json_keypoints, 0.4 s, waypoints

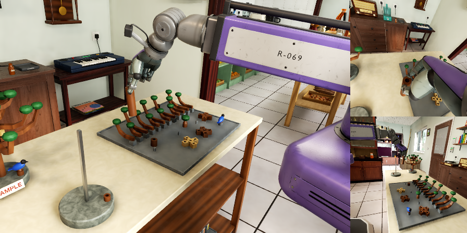R 592 286 276, 5 38 -92, 93 -35 -10, 2, tips 15 31 122, 16 63 122, 7 33 70, -8 28 64, -17 31 56. Base. Camera -75 624 531, 72 -55 -42, -59 -81 5
{"arm": {"points": [585.9, 240.1, 387.2, 581.2, 289.7, 277.5, 602.0, 281.9, 275.4], "thumb": [15.2, 30.5, 121.7], "index": [15.6, 63.1, 122.3], "middle": [6.8, 32.7, 69.9], "ring": [-8.0, 28.4, 64.3], "little": [-17.1, 31.3, 56.2]}, "base": [0.0, 0.0, 0.000]}

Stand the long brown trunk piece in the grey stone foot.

{"arm": {"points": [490.9, 375.3, 446.7, 502.5, 426.9, 338.5, 520.6, 418.4, 338.2], "thumb": [17.1, 48.5, 115.5], "index": [18.4, 45.1, 117.5], "middle": [6.8, 32.7, 69.7], "ring": [-8.1, 28.5, 63.2], "little": [-16.7, 31.4, 56.9]}}
